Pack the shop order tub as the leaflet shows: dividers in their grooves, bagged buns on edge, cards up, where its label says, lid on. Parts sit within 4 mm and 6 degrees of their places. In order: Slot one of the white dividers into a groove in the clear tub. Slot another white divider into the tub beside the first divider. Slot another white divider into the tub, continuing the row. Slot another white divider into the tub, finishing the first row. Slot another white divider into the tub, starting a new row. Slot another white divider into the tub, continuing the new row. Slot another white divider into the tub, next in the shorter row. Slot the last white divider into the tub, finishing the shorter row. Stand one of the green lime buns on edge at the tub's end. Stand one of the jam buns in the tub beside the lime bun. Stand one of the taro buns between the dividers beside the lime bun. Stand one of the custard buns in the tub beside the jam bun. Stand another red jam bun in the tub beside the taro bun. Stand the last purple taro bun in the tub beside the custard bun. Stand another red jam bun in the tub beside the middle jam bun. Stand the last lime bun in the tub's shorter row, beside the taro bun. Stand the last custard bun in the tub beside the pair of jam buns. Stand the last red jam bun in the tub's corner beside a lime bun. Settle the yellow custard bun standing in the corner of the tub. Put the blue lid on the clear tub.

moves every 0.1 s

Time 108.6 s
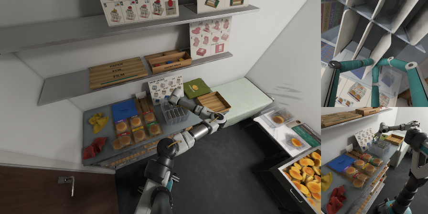C556 R526738423490593535404500473005t500491699i507506699m494506700e590661326 E432556

R482456492499506500500t500494500i505502500m493503500e496493510
R468467488498511500500t500493500i506503500m492503500e490494520
R453480484497516500500i506502500e482496531
R445490483497520500500e475498540
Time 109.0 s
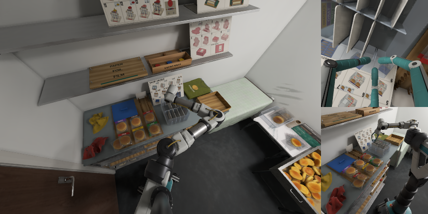C556 R515728420494594533401499486020t500484699i513508699m486509700e588658331 E432556

R439496484497521500500m499500500e467498546
R437501487497522499500e459498553
R436505493497522498500e449498557
R436510500498522497500e441497558
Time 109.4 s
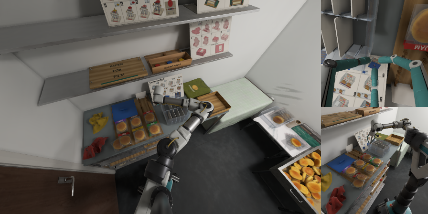C556 R495729416504595531401500512020t500483699i514508699m486509700e575658347 E432556

R437515510499522496500e431498557
R439520518499521495500e424499553
R442522527499520495500
R445522533501520496500
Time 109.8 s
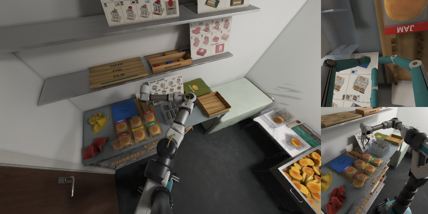C556 R476736423517595526407506536020t500483699i514508699m486509700e551657366 E432556

R450518537502521497500
R454513539504522499500
R459506539505522502500
R463502538507522503500
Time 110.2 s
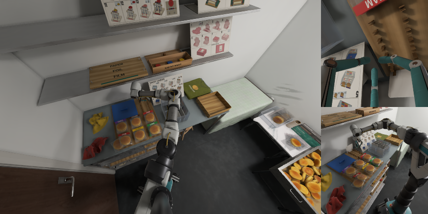C556 R461741436525594524420506559020t500483699i514508699m486509700e526657375 E432556

R468498537507522505500
R470497536508522505500e445501505
R470495536508522506500
R470494536508522506500
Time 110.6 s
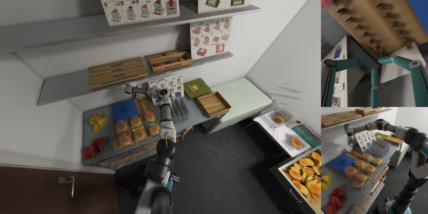C556 R450740450526593524438496579020t500483699i514508699m486509700e508658377 E432556

R472494535508521506500
R474494533507520505500
R478495528507517504500
R483495520505513503500
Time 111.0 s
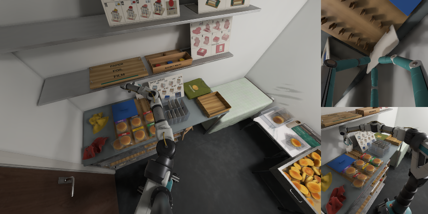C556 R442739461527593525459488590020t500483699i514508699m486509700e487660374 E432556

R490496511504507502500
R497497503
hold
hold
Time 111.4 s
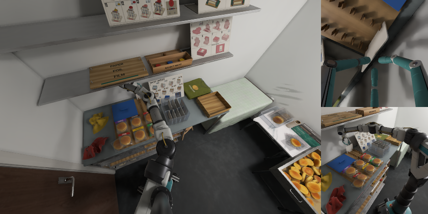C556 R440739464526593526463485592020t500483699i514508699m486509700e479661373 E432556

hold
hold
R502506495500501500500
R503513495
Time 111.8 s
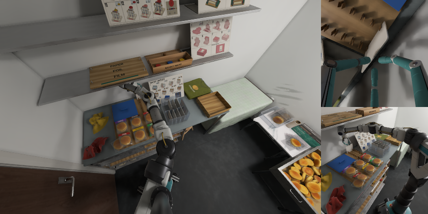C556 R440740464527593526463485592020t500483699i514508699m486509700e479661373 E432556

R503516495
R503514496
R503508496
hold
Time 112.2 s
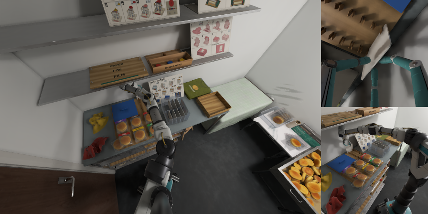C556 R440745464527593526463485592020t500483699i514508699m486509700e479664372 E432556

hold
hold
R502499496t500502500i498499500m503498499
R502500496t500504500i496498500m505497499
Rt500504500m504497500
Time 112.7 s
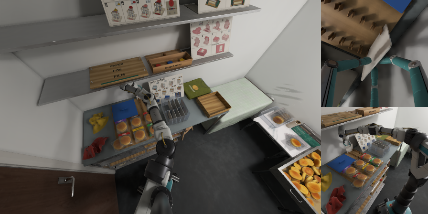C556 R441746464527593526463485592014t500486699i512507699m489507699e479664372 E432556

Rt500504500i497498500m503498500
Rt500504500i497498500m503498500
Rt500504500i497498500m504498500
Rt500504500i497498500m504498500
